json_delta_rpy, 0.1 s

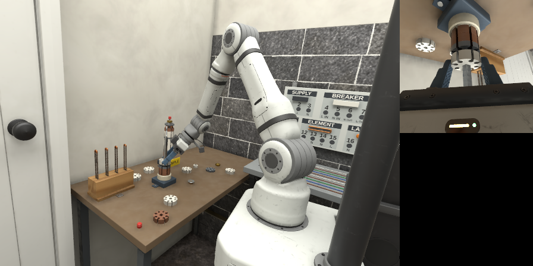R 549 -150 112, 53 37 -76, -57 82 1, 51. Base. Camera 42 585 450, 42 -88 -23, -89 -45 9

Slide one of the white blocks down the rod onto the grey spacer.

{"arm": {"position": {"x": 0.1, "y": 0.0, "z": -2.0}, "grip": 0.43}}
